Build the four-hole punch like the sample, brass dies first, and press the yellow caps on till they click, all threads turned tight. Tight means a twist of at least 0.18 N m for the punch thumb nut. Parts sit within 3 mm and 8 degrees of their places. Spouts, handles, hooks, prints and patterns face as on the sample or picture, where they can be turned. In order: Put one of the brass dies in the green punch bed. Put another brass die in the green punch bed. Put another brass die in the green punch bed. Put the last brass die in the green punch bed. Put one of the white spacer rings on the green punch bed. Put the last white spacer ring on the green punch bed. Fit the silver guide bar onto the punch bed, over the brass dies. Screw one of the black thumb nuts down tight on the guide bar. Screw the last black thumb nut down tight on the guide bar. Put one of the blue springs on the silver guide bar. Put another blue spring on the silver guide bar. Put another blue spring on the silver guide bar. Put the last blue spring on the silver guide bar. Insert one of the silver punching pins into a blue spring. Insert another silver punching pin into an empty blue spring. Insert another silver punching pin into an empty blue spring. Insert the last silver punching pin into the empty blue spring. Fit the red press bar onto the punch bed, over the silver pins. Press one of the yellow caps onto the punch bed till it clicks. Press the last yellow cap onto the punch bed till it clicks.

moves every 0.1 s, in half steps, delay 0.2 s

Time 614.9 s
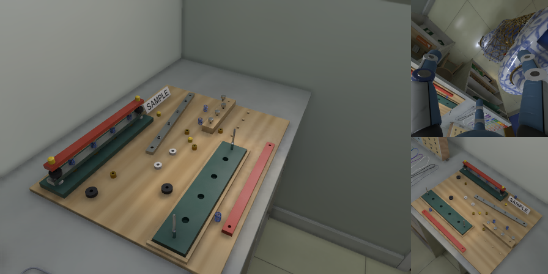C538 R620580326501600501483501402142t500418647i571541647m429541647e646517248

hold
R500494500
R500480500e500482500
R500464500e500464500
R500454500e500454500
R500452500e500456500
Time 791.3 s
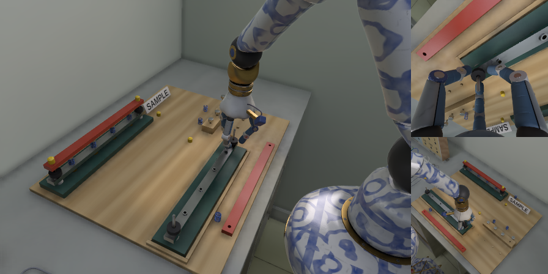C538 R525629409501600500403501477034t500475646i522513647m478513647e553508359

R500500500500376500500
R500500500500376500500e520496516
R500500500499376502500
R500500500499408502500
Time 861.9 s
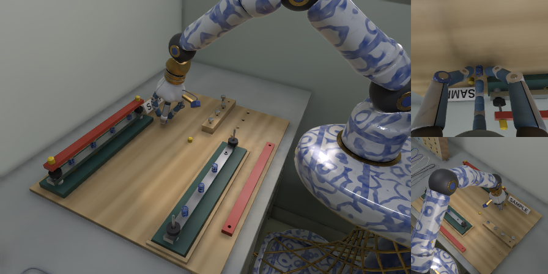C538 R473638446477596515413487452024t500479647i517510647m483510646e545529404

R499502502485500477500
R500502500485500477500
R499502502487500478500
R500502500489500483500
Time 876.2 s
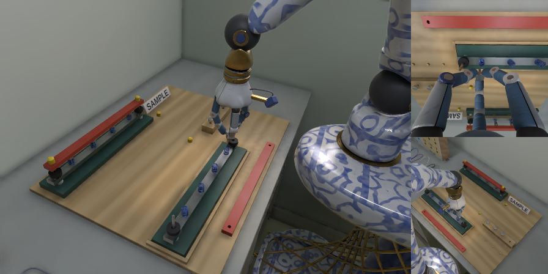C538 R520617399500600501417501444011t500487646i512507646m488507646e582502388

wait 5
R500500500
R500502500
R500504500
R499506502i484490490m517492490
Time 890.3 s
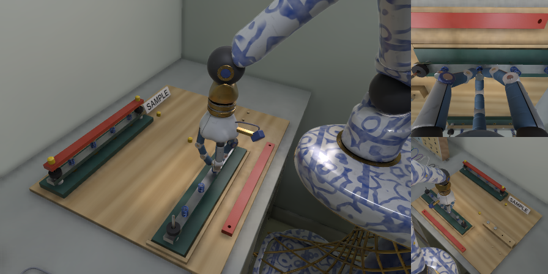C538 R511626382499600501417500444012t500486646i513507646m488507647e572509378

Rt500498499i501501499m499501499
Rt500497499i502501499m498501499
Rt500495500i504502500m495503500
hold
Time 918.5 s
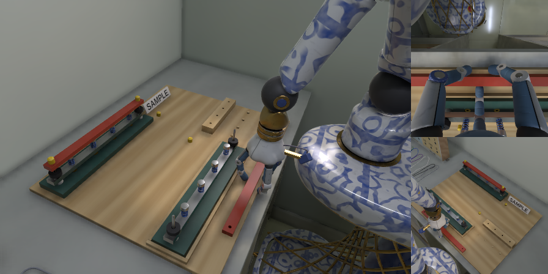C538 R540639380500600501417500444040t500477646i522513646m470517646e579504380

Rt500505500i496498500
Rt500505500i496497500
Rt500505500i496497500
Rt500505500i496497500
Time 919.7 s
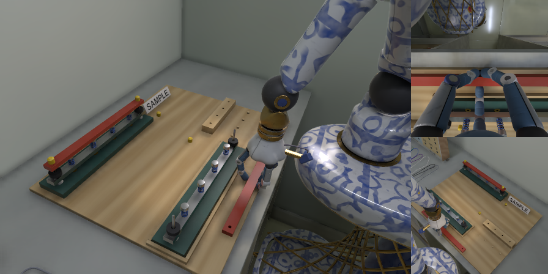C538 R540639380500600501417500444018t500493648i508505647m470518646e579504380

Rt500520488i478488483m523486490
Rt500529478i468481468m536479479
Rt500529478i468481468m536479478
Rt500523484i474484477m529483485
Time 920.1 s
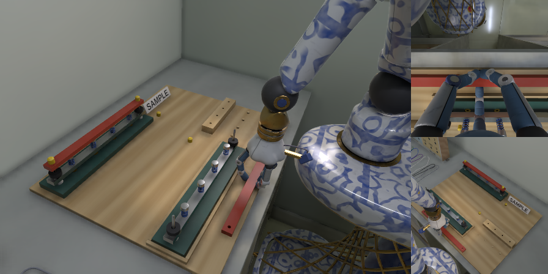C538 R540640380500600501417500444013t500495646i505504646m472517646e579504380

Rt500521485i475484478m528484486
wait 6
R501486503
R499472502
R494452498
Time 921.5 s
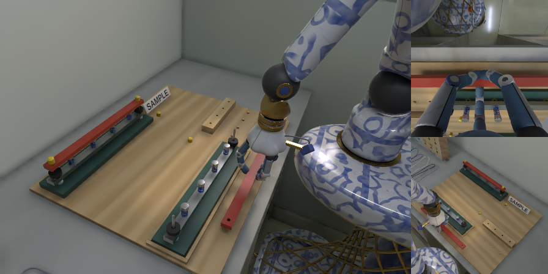C538 R538629380500600501417500445013t500496646i505504646m472517646e588500383

R436440482
R429454479e476512478
R425466478e465518469
R427480478
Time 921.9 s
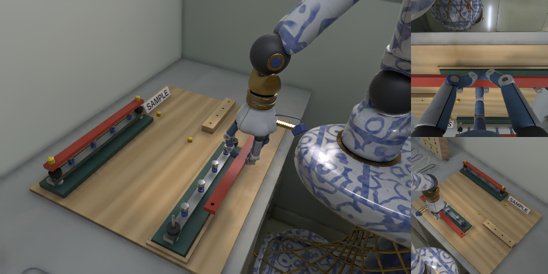C538 R527615376500600501417501445012t500496646i505504646m472516646e588500382

R436492482
R456504487
R475512493
hold
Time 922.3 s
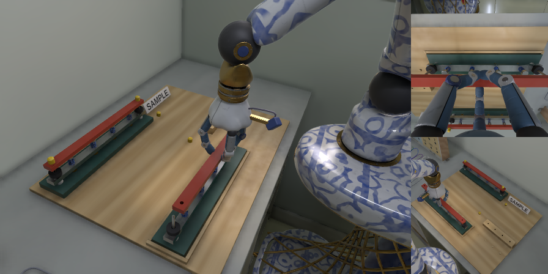C538 R512612372500600501417501445012t500496645i505504646m472516646e580505377

R497502501
hold
R500498500
hold
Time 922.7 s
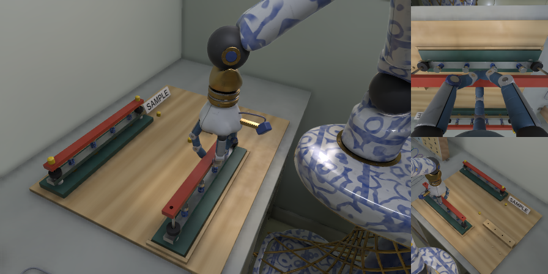C538 R510614371500600501417501445012t500496645i505504646m472516646e578506376

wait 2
R502498501497498501500
R503500503497496503500
R503502503
R502504501
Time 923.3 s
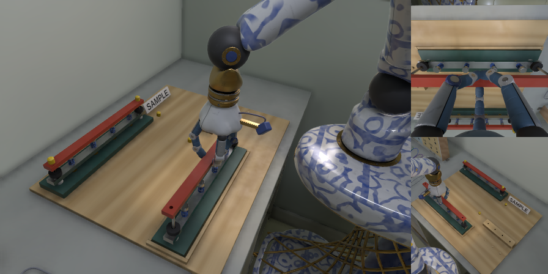C538 R510614371499600500417500444012t500496645i505504646m472516646e579505377

R500504500
R500504500498500499500
R501502503
hold
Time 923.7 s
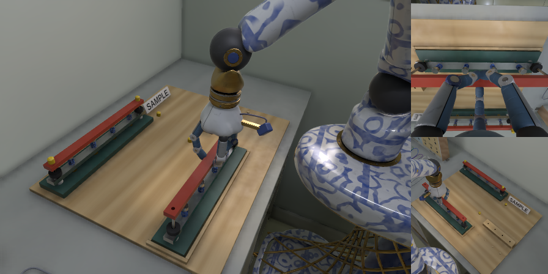C538 R511615372499600500418499443012t500496645i505504646m472516646e578505377

R500498500
hold
hold
hold
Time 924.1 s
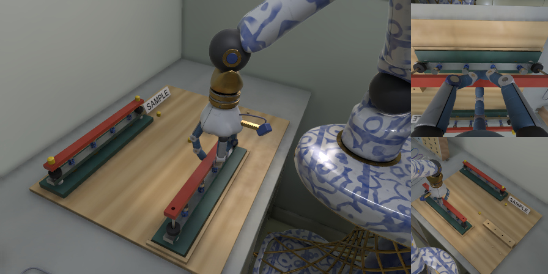C538 R511616372499600499418498443012t500496645i505504646m472516646e578505377

hold
R500500500
hold
R501504498
R501506498
R500508500
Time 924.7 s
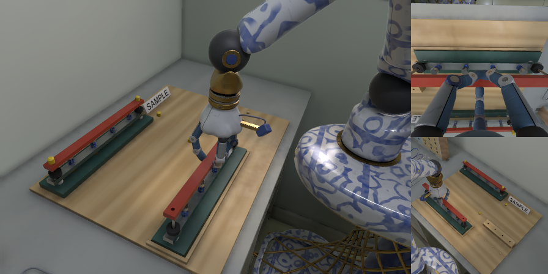C538 R511617371499600499418499443012t500496645i505504646m472516646e577506377

R499510502
R500510500
R500510500
hold
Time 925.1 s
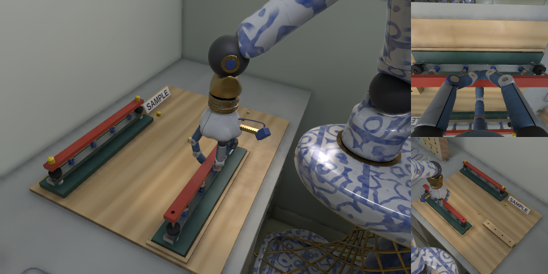C538 R511619371499600499418499443012t500496645i505504646m472516646e576507376

hold
hold
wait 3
R500506500
R500514500
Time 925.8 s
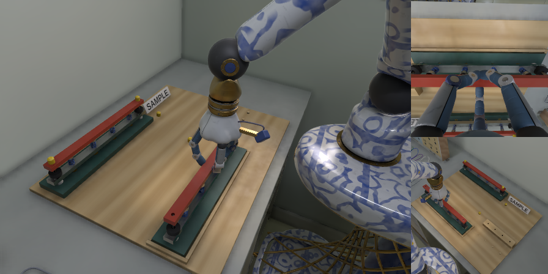C538 R511620371499600499418499443012t500496645i505504646m472516646e576507376

R500516500
R502512501
hold
hold
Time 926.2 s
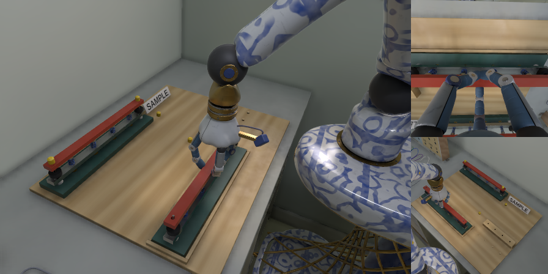C538 R511623371499600499418499443012t500496645i505504646m472516646e574508376

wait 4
R500500500
Rt500521483i474483474m533481481
Rt500497496i497497492m517490493
Rt500477501i521511501m500499500
Rt500472502i527515502m496503501
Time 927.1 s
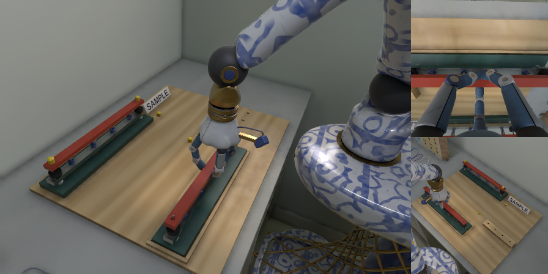C538 R511623371499600499418498443013t500495645i505504645m472516646e574508376

Rt500470502i527517504m494504502
Rt500485500i514508501m495504501
Rt500495500i504503500m498501500
Rt500501500
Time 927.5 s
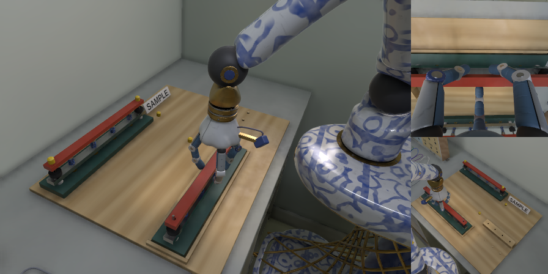C538 R511623371499600499418498443057t500463646i531518647m468518647e574508376

Rm501500500
Rm501500500
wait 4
R500488500
R500474500
R500468500
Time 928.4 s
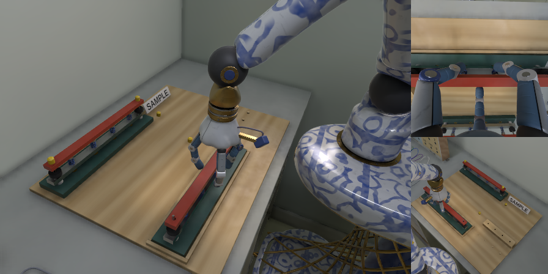C538 R511622371499600499418498443059t500462646i533519646m468519647e575508376

R500472500
R500482500
hold
R499498502
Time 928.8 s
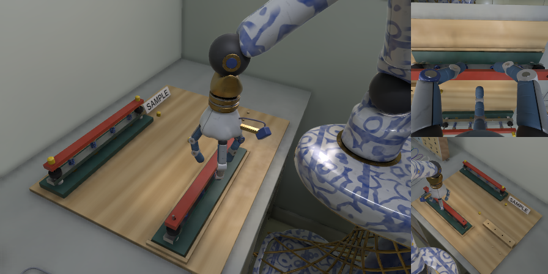C538 R511617371499600499418498443059t500462646i533519646m468519647e577506377

hold
Rm501499500
R498496512t500506500i495497500m506496500
R491490529t500511500i490494500m510494500
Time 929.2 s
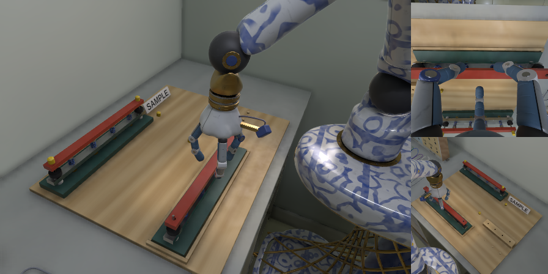C538 R510617372499600499418498443059t500462646i533519646m468519647e577506377

R482492557t500511500i490494500m511494500
R475502582503500499500t500511500i490494500m511494500
R472512596t500501500i498499500m503498499
R469518599t500510496i487492494m513492493e462518520
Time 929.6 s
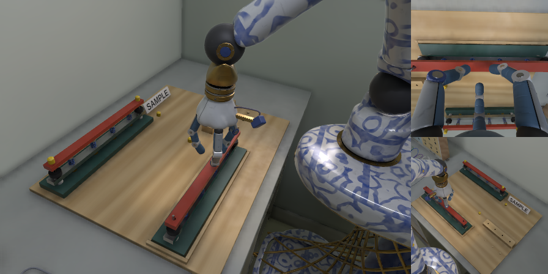C538 R507616382499600499418499443034t500475646i522513647m479512647e575506381

R470522602t500503500i497498500m503498500
R470524600502502501500i498499501
R473528594t500498501i502501501m498501502
R473528588t500512495i484491492m515491492
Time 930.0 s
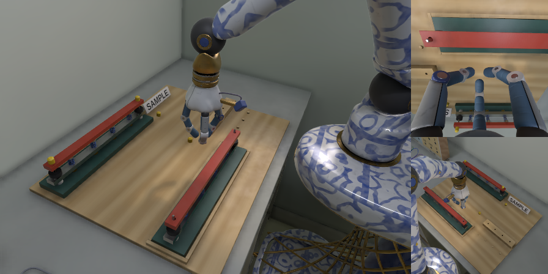C538 R501620403500600500417500444022t500480646i517510646m485509646e566510386

R476528574502500501500t500501501i499500501m499501501
R482528559t500506498i493496497m508496496
R489524541t500495503i507504504m492505504
R493520523
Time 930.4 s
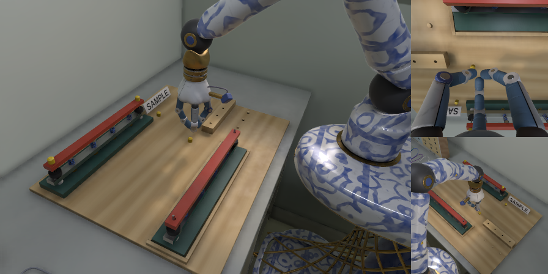C538 R496626419500600501417501444010t500485645i511506644m490506644e557516393

R496512509
hold
R500500500
hold
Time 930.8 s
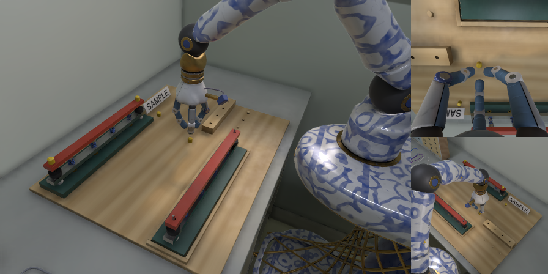C538 R495629422500600501417500444021t500481647i516509646m484509647e555518394

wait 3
R502510501
R502524501
R502536501
R500542500
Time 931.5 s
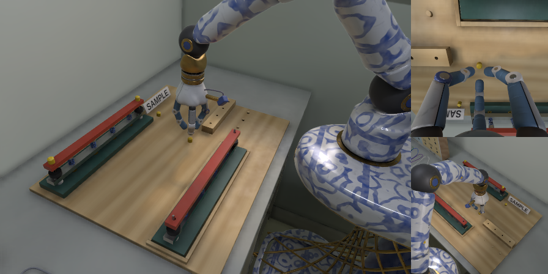C538 R495632422500600501417500444021t500481647i516509646m484509647e554519395

R500534500
R500524500
R502512501
hold
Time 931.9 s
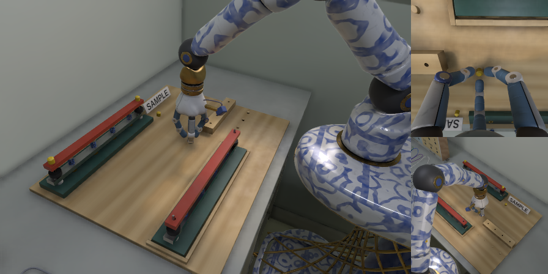C538 R495639422500600501417501444021t500481647i516509646m484509647e551522395

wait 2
Rt500506500i496498500m504497500
hold
Rt500506500i496497500m505497500
Rt500506500i496497500m505497500
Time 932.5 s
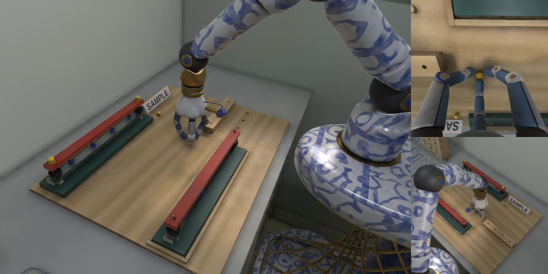C538 R495639422500600501417500444017t500484647i514508647m485508647e551522395

Rt500501499i499499499m502499499
Rt500504497i495497497m506497496
Rt500506496i492496495m508496495
Ri493496496m507496496
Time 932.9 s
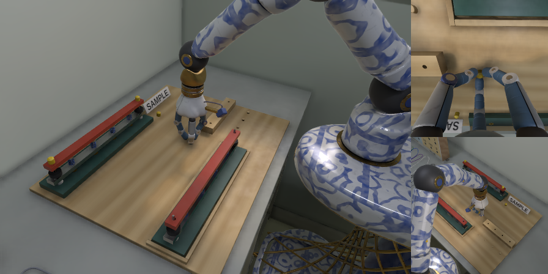C538 R495639422500600501417500444011t500487647i512507647m488507647e551522395

hold
Rt500505498
hold
hold
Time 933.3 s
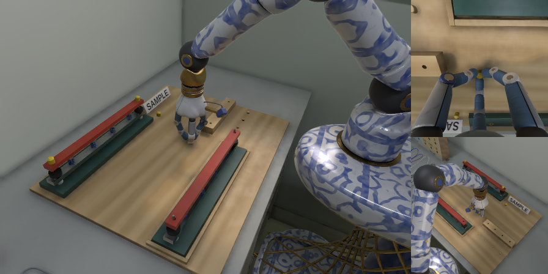C538 R495639422500600501417500444010t500488646i512507646m488507646e551522395

R500478500
R505454498e521478489
R521428491e543460482
R541414482
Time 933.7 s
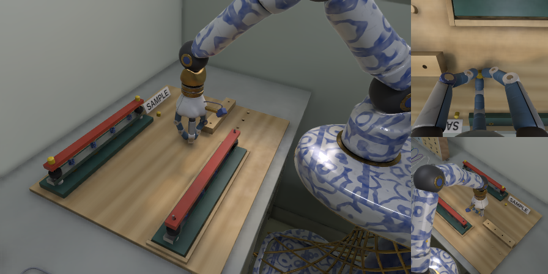C538 R495636422500600501417500444010t500488646i512507646m488507646e553520395

R561414474
R576428469
R583448463
R584464464
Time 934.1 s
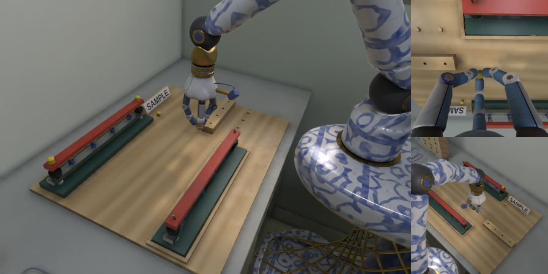C538 R505620418499600501417500444010t500488646i512507646m488507646e569508392

R576482469
R561496474
R541508482
R523512490
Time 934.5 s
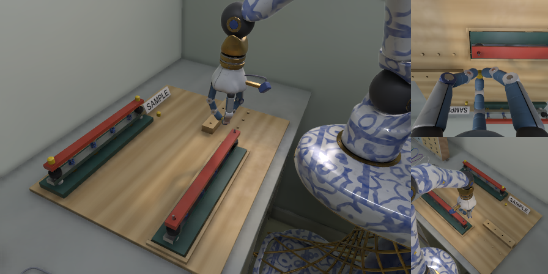C538 R521613411499600501417500444010t500488646i512507646m488507646e585500393

R510510497
R503504499
Ri493498497
hold
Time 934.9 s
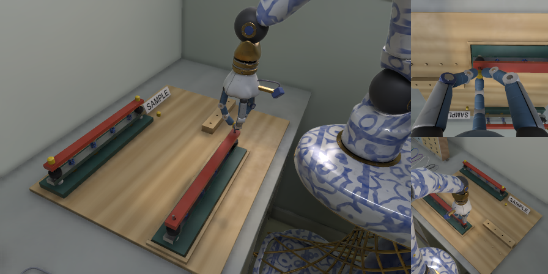C538 R525615409499600501417500444010t500488646i512507646m488507646e586500393

hold
hold
hold
R500502500
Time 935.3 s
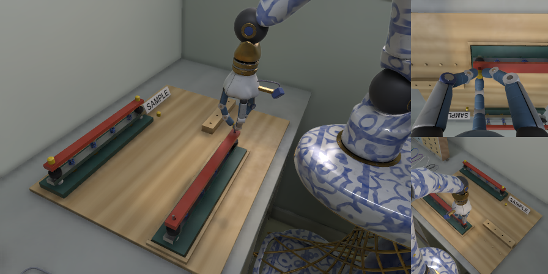C538 R525615409500600501417500444010t500488646i511507646m488507646e586500393

R500506500
R500510500
R500510500
R500510500
R500510500
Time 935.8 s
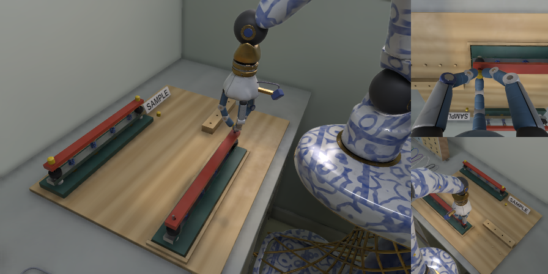C538 R525617409500600501417500444010t500488646i511507646m488507646e585500393

R500508500
Ri494496497
hold
hold
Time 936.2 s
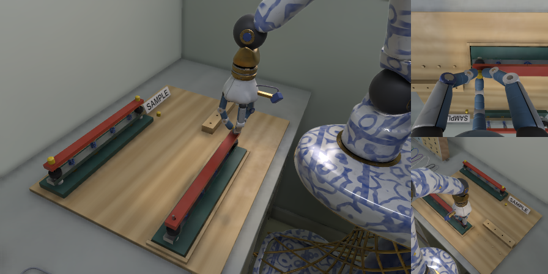C538 R525619409500600501417500444010t500488646i511507646m488507646e584501392

Rt500512493i484491490m516491490
Rt500522486i473484479m528484479
R500502500t500529479i465480468m535480467
R499506502m535480467
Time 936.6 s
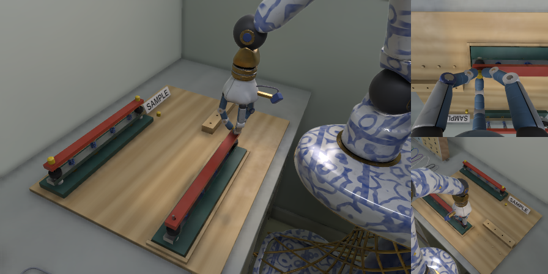C538 R525619409500600501417500444008t500489646i511506646m489506646e584501392

R499512502
R500518500t500521486i470484475m530484474
R500522500t500517489i474486480m526486479
R500528500t500514492i478489484m522488484
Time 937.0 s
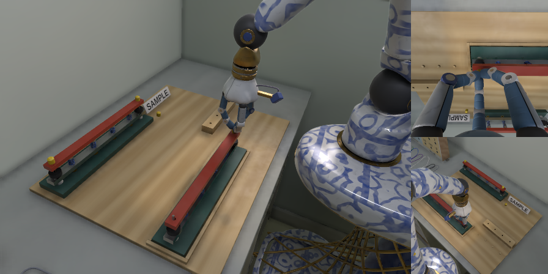C538 R525618409499600501417500444001t500494643i509504644m491504644e583500392

R502532501t500513493i479489485m521489485
R497500501t500509496i484492490m517491490
R498500499t500505498i488494494m512494494
Rt500501500i493497497m506497497
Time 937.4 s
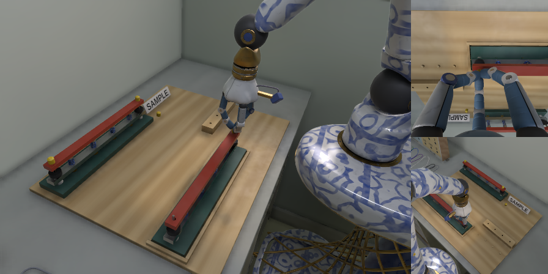C538 R525618409499600501417499444001t500494643i509504644m491505644e584500393

Rt500500501i495500498m502499499
R500504500t500501500i496500498
hold
R500500500
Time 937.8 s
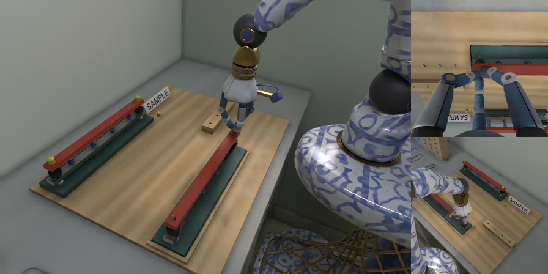C538 R525618409500600501417500444002t500493645i509504645m491504645e584500393

hold
hold
Rt500502499i497498499m504499499
R500500500
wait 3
Rm503499499
R500502500t500501499i499499499m501499499
R503506499t500499500i501500500m499500500
Ri501501500m499501500
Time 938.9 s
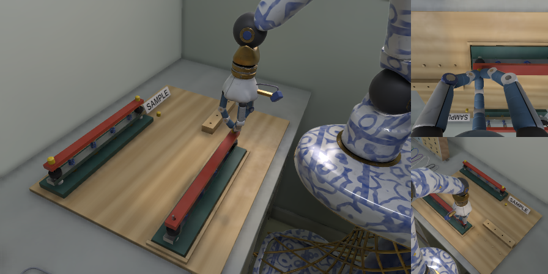C538 R525618409500600501417500444002t500492644i509504645m491504645e584500393

Rt500498500i502501500m498501500
R500506500t500497500i503502500m498502500
Rt500495501i505503501m496503501
Rt500491502i507505502m493505502
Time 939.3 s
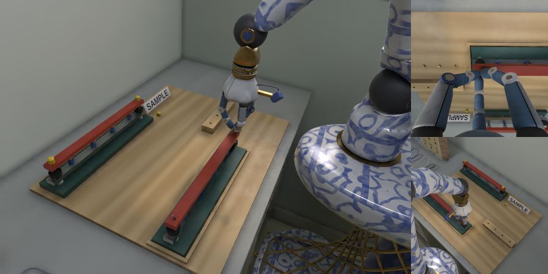C538 R525618409500600501417500444005t500491644i510505644m490505644e584500393

Rt500490502i507505502m492506502
Rt500494501i503502501
Rt500498501i500500501m499501501
hold
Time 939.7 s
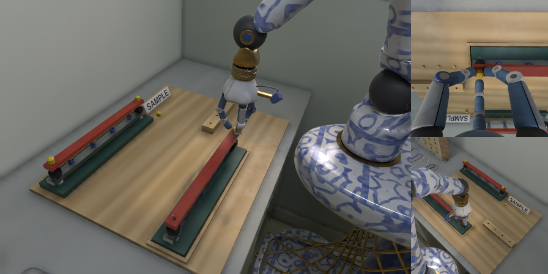C538 R525619409500600501417500444023t500481646i517510646m483510646e584501392

R500498500t500501500i499500500m501499500
R500484500
R499464502
R475464520500484500500
R444480547501462498500
